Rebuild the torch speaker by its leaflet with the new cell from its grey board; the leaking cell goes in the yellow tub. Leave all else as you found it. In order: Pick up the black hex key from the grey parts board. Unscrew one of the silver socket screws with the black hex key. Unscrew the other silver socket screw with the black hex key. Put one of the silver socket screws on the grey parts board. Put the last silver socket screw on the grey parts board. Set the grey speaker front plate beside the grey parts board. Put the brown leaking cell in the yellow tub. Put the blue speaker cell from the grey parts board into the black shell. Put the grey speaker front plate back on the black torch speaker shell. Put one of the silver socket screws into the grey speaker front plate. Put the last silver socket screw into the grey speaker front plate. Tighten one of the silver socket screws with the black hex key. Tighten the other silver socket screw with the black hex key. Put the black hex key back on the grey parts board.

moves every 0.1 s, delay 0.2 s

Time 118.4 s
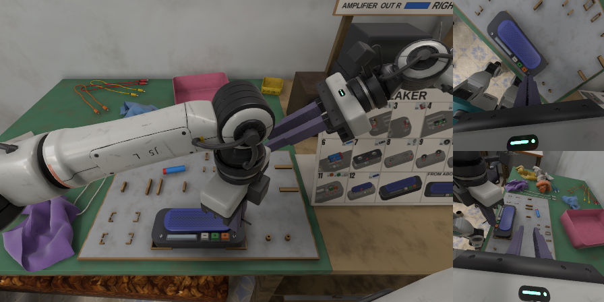C545 R521581338423563505503496600026e627531283 L505606304500600500550500587002e433549283 E481545

L500496500500512500500
L500496500500512500500
L500497500500512500500
L500499500500515500500
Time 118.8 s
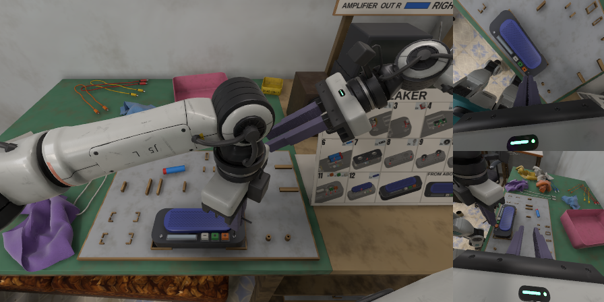C545 R521581338423563505503496600026e627531283 L504605304500600500552500586002e433548283 E481545

L500500499500530500500
L500501499500546500500
L499501500500553500500
L499500500500554500500
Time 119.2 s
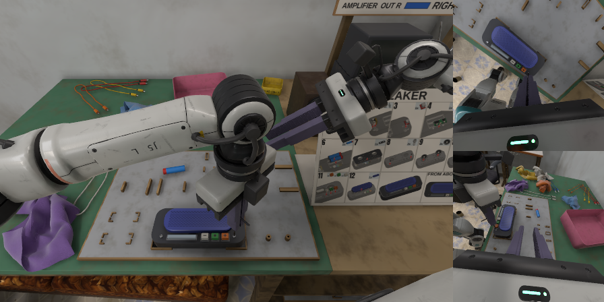C545 R521581338423563505503496600026e627531283 L505605303500600500575500567002e433547283 E481545

L499500500500554500500
L499500500500555500500
L499500500500555500500
L499500500500555500500
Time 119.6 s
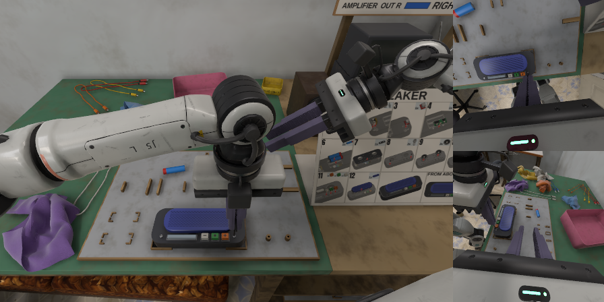C545 R521581338423563505503496600026e627531283 L504605303500600500600500492002e433545283 E481545

L499500501500555500500
L499500501500554500500
L500500501500554500500
L500500501500555500500e500501500
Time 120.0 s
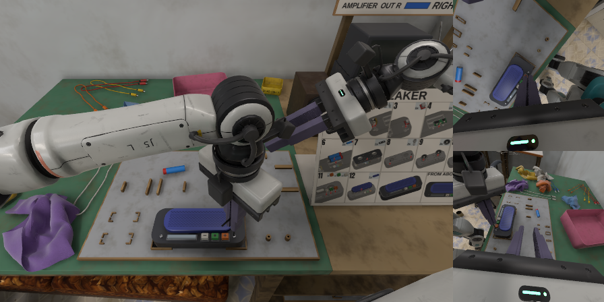C545 R521581338423563505503496600026e627531283 L504605303500600500561500421002e432543283 E481545

L500500501500555500500
L500500501499555500500
L501500501500555500500
L501500500500555500500
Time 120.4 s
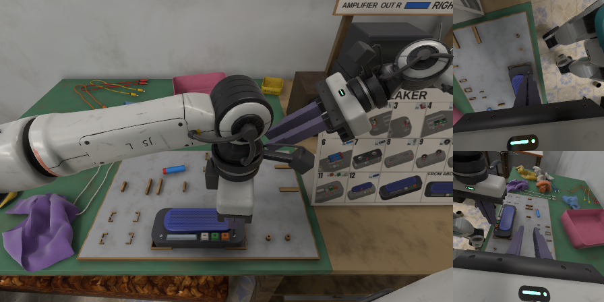C545 R521581338423563505503496600026e627531283 L504605304500600500484500401002e432543283 E481545

L500500500500554500500
L500500501500554500500
L501500501500555500500
L501500500500555501500
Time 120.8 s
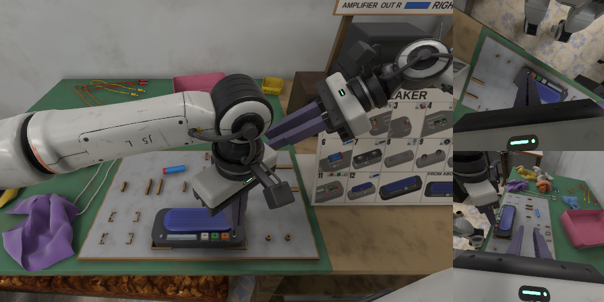C545 R521581338423563505503496600026e627531283 L504605304500600500417500445002e432542283 E481545

L501500500500555501500
L501500500500555500500
L501500499500555500500
L501500499500552500500
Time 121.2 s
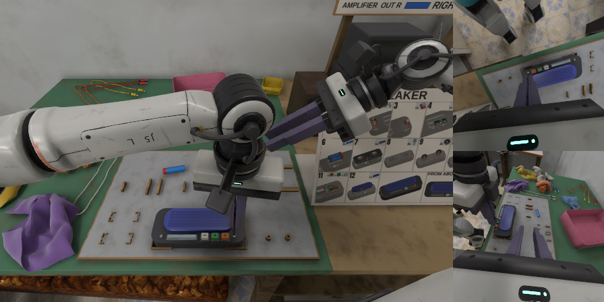C545 R521581338423563505503496600026e627531283 L504605304500600500403500524002e432540283 E481545

L501503499500540500500
L500506500500526500500
L500504500500513500500
L500502500
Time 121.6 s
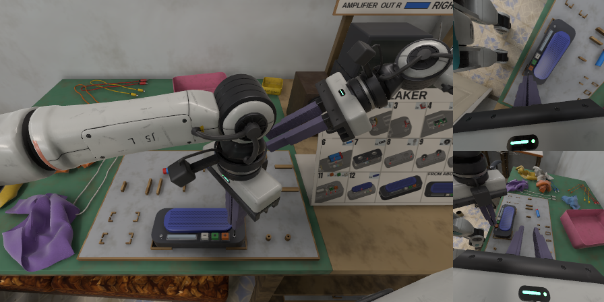C545 R521581338423563505503496600026e627531283 L505605304500600500444500583002e433540283 E481545

hold
hold
L500501500500477500500
L499501501500454500500e500504500
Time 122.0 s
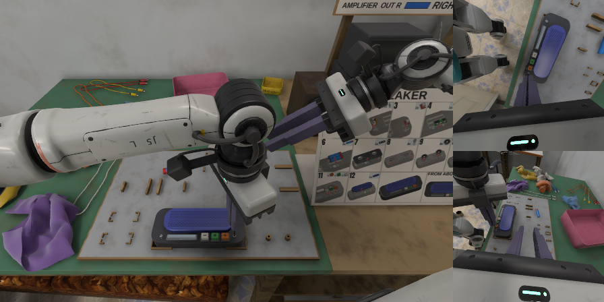C545 R521581338423563505503496600026e627531283 L505606304500600500454500589002e433540283 E481545

L499501501500446500500
L499501501500445500500
L499501500500445500500
L499501500500445500500
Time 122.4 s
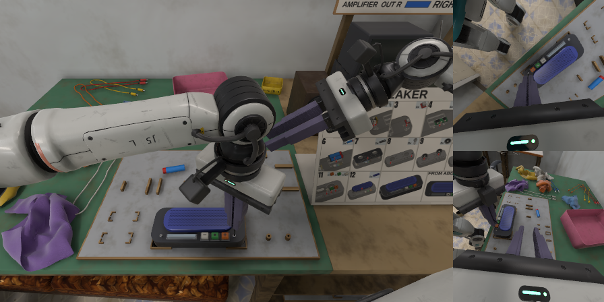C545 R521580338423563505503496600026e627531283 L504605304500600500410500545002e433541283 E481545

L498501500500445500500e497505499
L498501500500445500500
L499501500500445500500
L499501500500446500500
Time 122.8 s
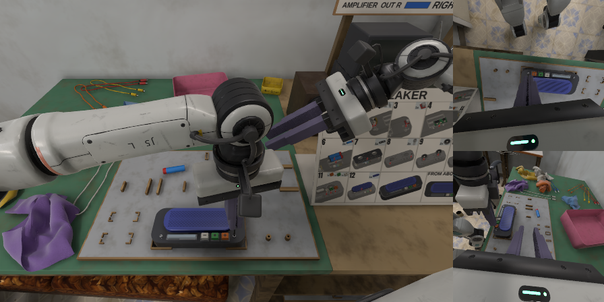C545 R521581338423563505504496600026e627531283 L504606304500600500406500465002e432542283 E481545

L499501500500446500500
L499501499500446500500
L499501499500446500500
L499501499500446500500e502507500
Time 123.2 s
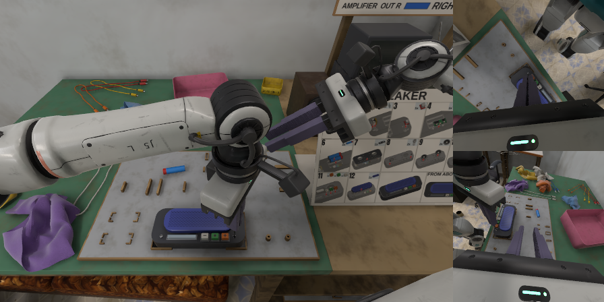C545 R521581338423563505503496600026e627531283 L504606304500600500461500408002e432543283 E481545

L499501499500446501500
L499501499500446501500
L500501499500446500500
L500501499499446500500
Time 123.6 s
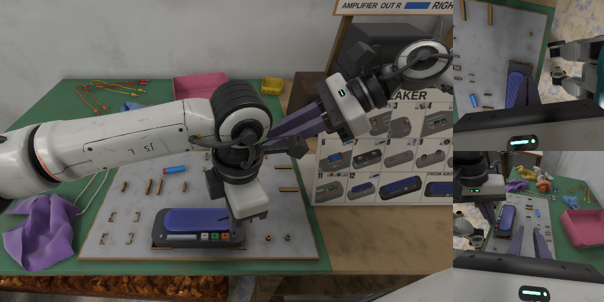C545 R521581338423563505503496600026e627531283 L504606304500600500540500408002e432545283 E481545

L500501500499446500500
L500501499500446500500
L500501499500446501500
L500501500499446500500
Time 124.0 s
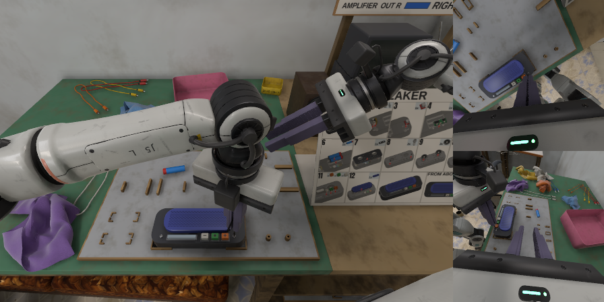C545 R521581338423563505503496600026e627531283 L504606303500600500594500467002e432547283 E481545

L500501500499446500500
L501501500500447500500e502509499
L501501500500452501500
L501501500500459500500e501494501
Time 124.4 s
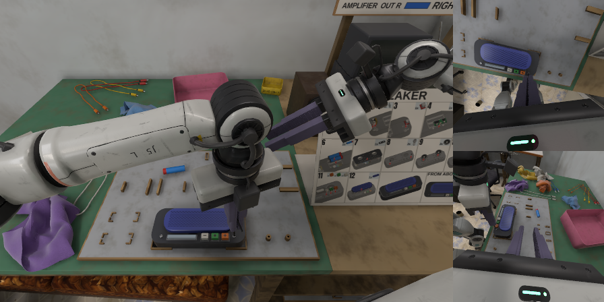C545 R521581338423563505503496600026e627531283 L504606303500600500589500545002e432548283 E481545

L500501500500469500500
L500501500500479500500
L500499500499494500500
L500497500499507500500
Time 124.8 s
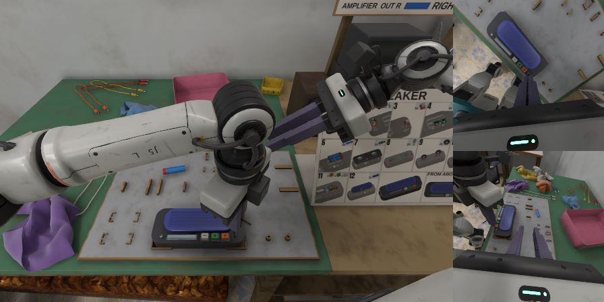C545 R521581338423563505503496600026e627531283 L504606303500600500552500586002e433548283 E481545

L500496500500513500500
L500496500500513500500
L500497500500512500500
L500499500500510500500
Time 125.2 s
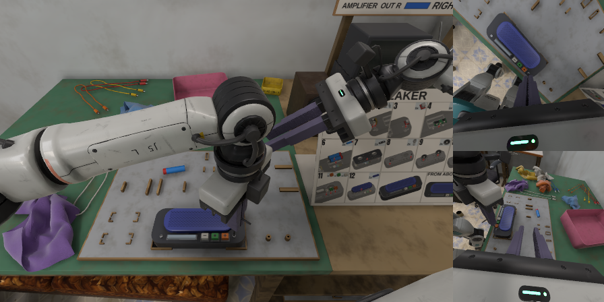C545 R521581338423563505503496600026e627531283 L504605303500600500559500581002e433547283 E481545

L500500500500506500500
hold
hold
L498494499502502498500
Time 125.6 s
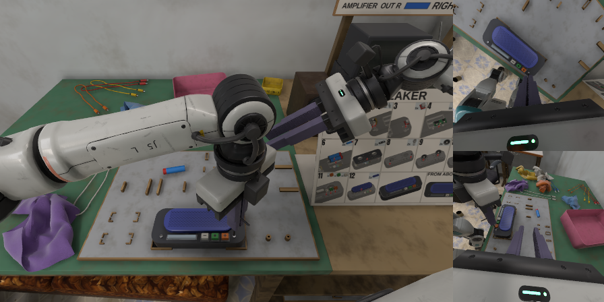C545 R521581338423563505503496600026e627531283 L504604303500600500568500573002e433547283 E481545

L492489498503504494500
L478489496507508488500
L465493494510511483500
L457498493513513481500
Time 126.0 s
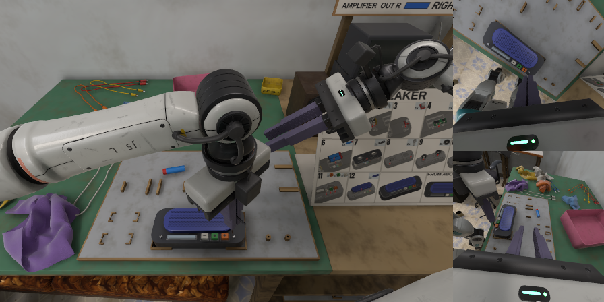C545 R521581338423563505503496600026e627531283 L502601303506600504571493570002e428546282 E481545

L456504492514513481500
L463514492514512483500
L471521494512510486500
L484520497508506492500
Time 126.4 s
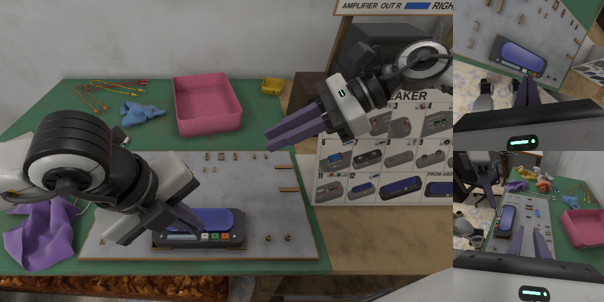C545 R522581338423563505503496600026e628531283 L484602300536591520576459550002e395555264 E481545

L495515499
L500509500500500500500
L500505501
hold
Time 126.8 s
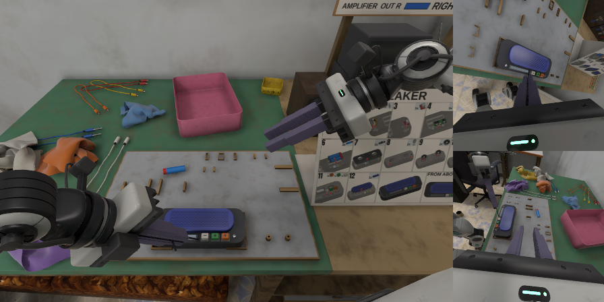C545 R521581338423563505504496600026e627531283 L478609298547585526575447540002e382563245 E481545

hold
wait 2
R501501500
R502501500499501500500
R503502499498501500500
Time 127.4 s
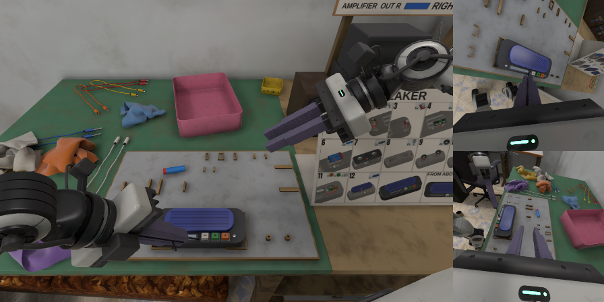C545 R521581338423563505503496600026e627531283 L478609299547584526574446540002e382564244 E481545

R505503498497502500500
R506504498496503500500
R506504497495503500500
R506505496495504500500
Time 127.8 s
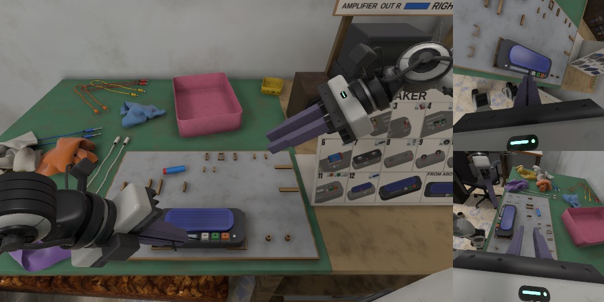C545 R523582338423563505505499600026e628532282 L479609299547584526574446539002e382564244 E481545

R506506496494504500500
R505507494493504501500
R503508492492504501500
R501508490492503501500e502510495
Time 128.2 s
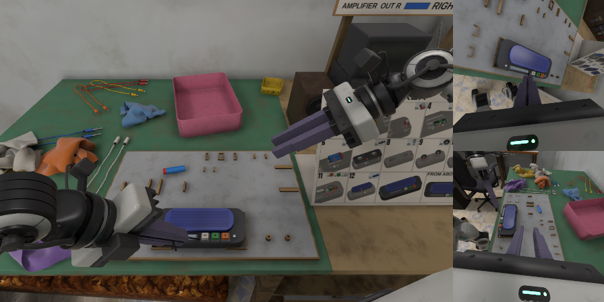C545 R526584336423564504511507599026e630537279 L478609299547584526574446540002e382564244 E481545

R499509489491502500500e500520497 Le500496503
R495509488490502500500e500525498
R489510484489502501500e496530502
R484512480488500501500e494530505
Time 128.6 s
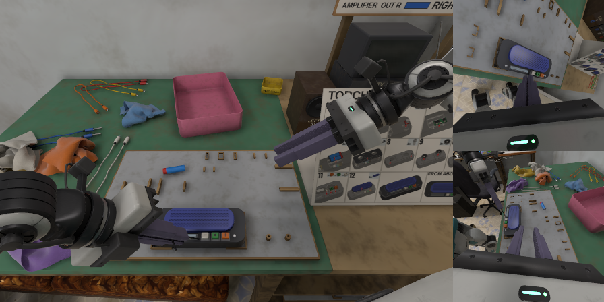C545 R527587332422563501516518597026e631541277 L479609299548584526574446539002e382563244 E481545

R483510481489499500500
R482508481490498499500
R479507479490497499500e488522513
R477506479491496498500e487518516
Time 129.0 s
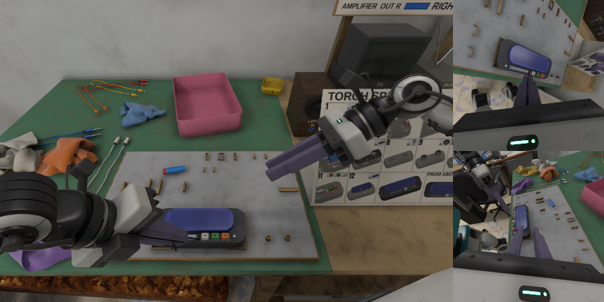C545 R521592325422562492517534593026e628553279 L479609299547584526574446540002e382563244 E481545

R476506478492495497500e484517519
R476505477493494495500e481515522
R477504476495493494500e479511524
R478504476496492493500e478506526
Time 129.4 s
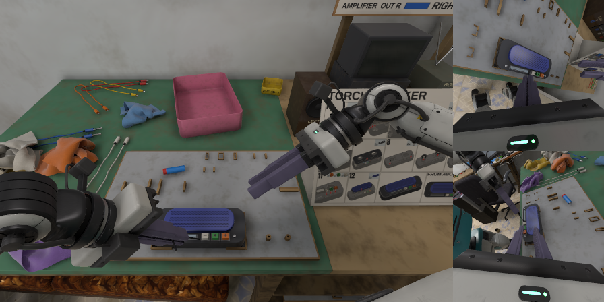C545 R511594315425562479513546588026e622562286 L479609299547584526574446540002e382563244 E481545

R481505476497492491500e476503527
R484506479499492489500e475499527
R486506480501493489500e476494526
R490507483503494488500e474490526
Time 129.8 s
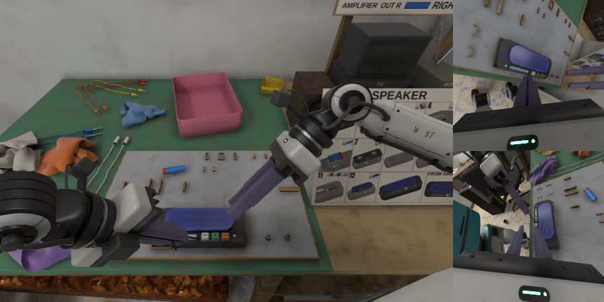C545 R502596305435568466508550586026e612565297 L479609299547584526574446540002e382563244 E481545

R494507486505494487500e475487525
R497507490506495486500e474483524
R501508494507496486500e476481521
R503508497508496487500e479480518
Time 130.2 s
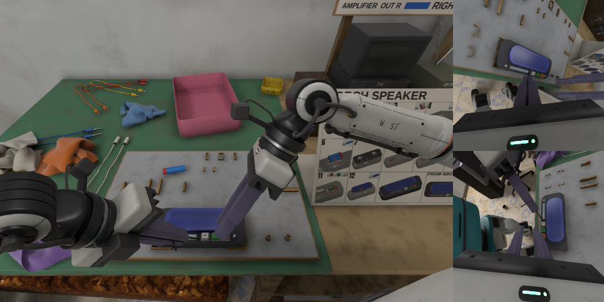C545 R497599297453580464508545589026e601561308 L479609299548584526574446540002e382563244 E481545

R505507500509497487500e480479516
R507506504510498487500e481478514
R508505507510499488500e482476512
R509504508510500489500e485476510
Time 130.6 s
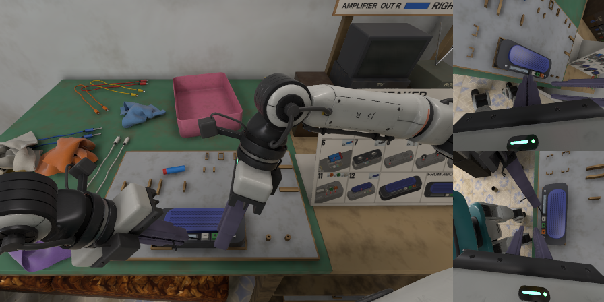C545 R498603295473592472511532594026e591553317 L479609299547584526574446540002e382563244 E481545

R509503510509500491500e487478507
R509502510508500492500e488482504
R508501509508501492500e489484504 Le502495501
R507501508508501494500e490485503 Le501497502
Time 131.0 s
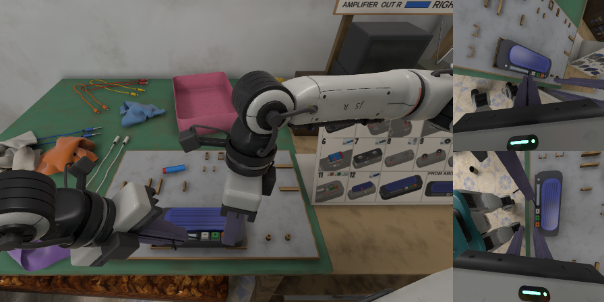C545 R502604299488598486514515598026e584542321 L479608299548584526574446540002e382562245 E481545

R506500508506501495500e493489502 Le501505502
R505499507504500496500e494490501
R503499504503500498500
R501499502
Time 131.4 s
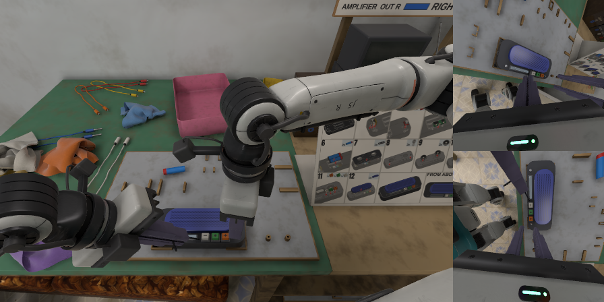C545 R505605303498600497517503599026e580537322 L479609299548584526574446540002e382563244 E481545

hold
hold
R500512501500500499488
R501523501
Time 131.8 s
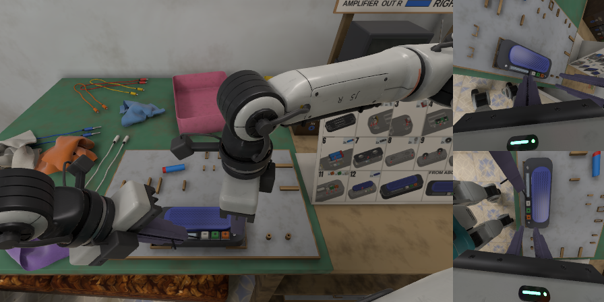C545 R506603304499600500517500599026e579534322 L478608299547584526574446540002e382562245 E481545

R500526501e498510501
R500524501
R500515500
R500505500
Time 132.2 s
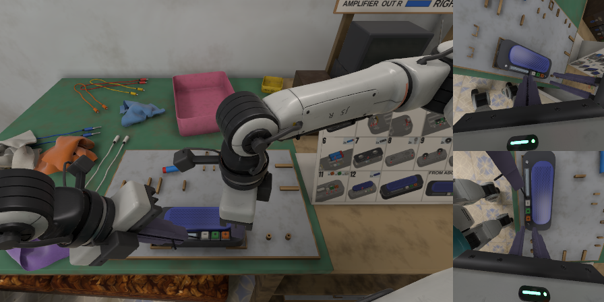C545 R506611304501600500517500599014e578537322 L479608299547584526574446540002e382562244 E481545

hold
hold
hold
R500504500
R500508500
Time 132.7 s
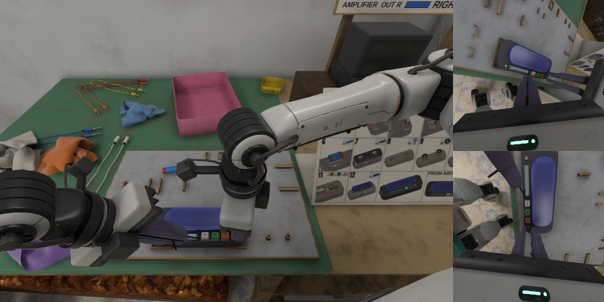C545 R506615304500600500517500599014e578539322 L479609299547584526574446540002e382563244 E481545

R500511500499501500500
R499510500
R499507500500500500500
R500504500
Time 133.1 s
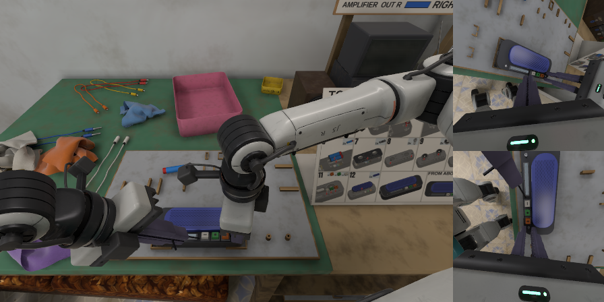C545 R506619304500600499517500598014e578541322 L479609299547584526574446540002e382563244 E481545

R500502500
hold
R500501500500500500486
hold
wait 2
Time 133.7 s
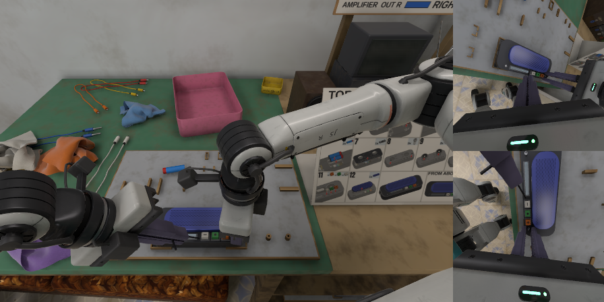C545 R506620304500600500517500599014e578542323 L479609299547584526574446540002e382563244 E481545

hold
hold
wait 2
R500499501500492500500
R500498501500483500500
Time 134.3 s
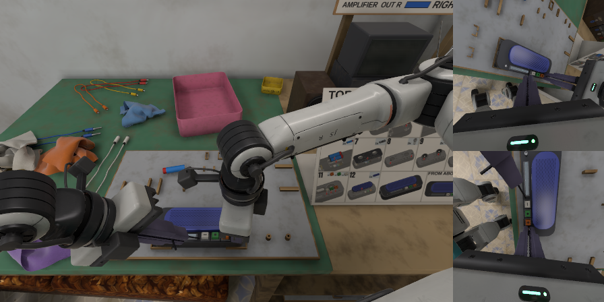C545 R506620304500600500517500599006e578542323 L479609299547584526574446540002e382563244 E481545

R500498502500480500500
R500498502500482500500
R500499501500489500500
hold
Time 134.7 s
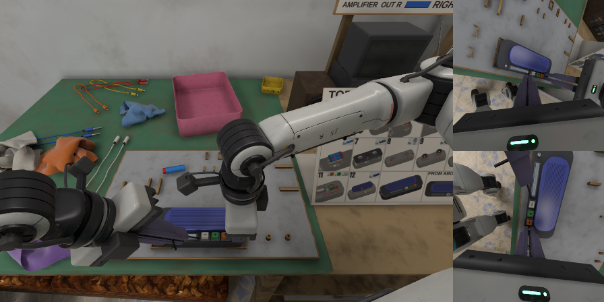C545 R506620304500600500497500600005e578542323 L479608299547584526574446540002e382563244 E481545

hold
R500498500
R501494500
R503487500
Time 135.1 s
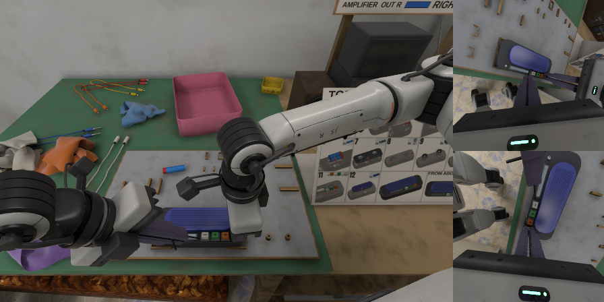C545 R506619304500600500487500599005e578541323 L479609299547584526574446540002e382563244 E481545

R508482501499501500500 L499502499
R525485502499503500500 L499497500499501501500
R542493503500505499500e544493484 L497490501499503500500
R550498503500505499500e552495477 L489483506499509499500
